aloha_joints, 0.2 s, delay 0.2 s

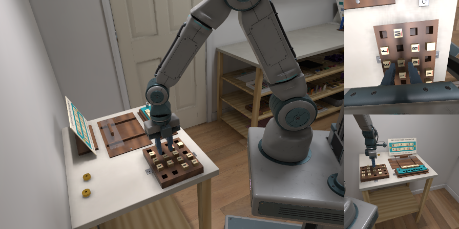R joints -5 21 5 124 -3 35 -114, 459 66 75, 0 0 -100, -80 -59 0, 29. Torso joints 519. Base. Camera 243 714 615, 23 -83 -51, -97 -22 -8
[-0.095, 0.366, 0.079, 2.158, -0.053, 0.619, -1.996, 0.26, 0.519, 0.000, 0.000, 0.000]

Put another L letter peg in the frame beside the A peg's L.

[-0.096, 0.381, 0.082, 2.161, -0.053, 0.602, -1.993, 0.26, 0.519, 0.000, 0.000, 0.000]
